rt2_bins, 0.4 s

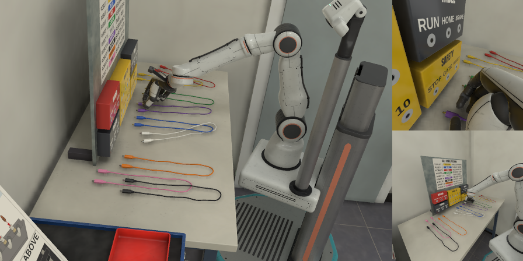R 685 107 10, 43 25 -87, 50 -87 0, 8, tips 25 45 155, 25 87 157, 9 62 105, -14 57 94, -30 56 85. Base. Camera -102 1474 918, 30 -78 -55, -90 -42 11

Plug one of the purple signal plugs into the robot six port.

0 131 126 122 128 128 128 239 128 128 128 128 128 128 128 128 128 128 128 128 128 128 128 128 128 128
